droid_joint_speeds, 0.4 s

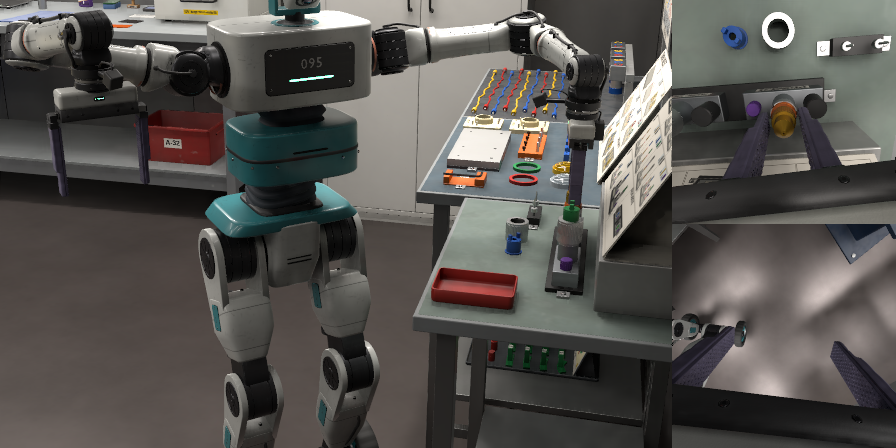R joints 11 105 5 103 109 -102 14, 342 -487 246, 0 0 -100, 0 -100 0, 128. L joints 108 65 -111 86 98 -86 -109, 483 436 111, 0 0 -100, -79 62 0, 39. Torso joints 387. Base. Camera 1883 -815 771, -83 42 -37, 45 89 -1

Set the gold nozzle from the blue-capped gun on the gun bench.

[0.00, 0.00, 0.00, 0.00, 0.00, 0.00, 0.00, 0.00, 0.01, 0.00, -0.01, 0.01, 0.00, 0.00, -1.78, 0.70, -0.001, 0.000, 0.000, 0.000]
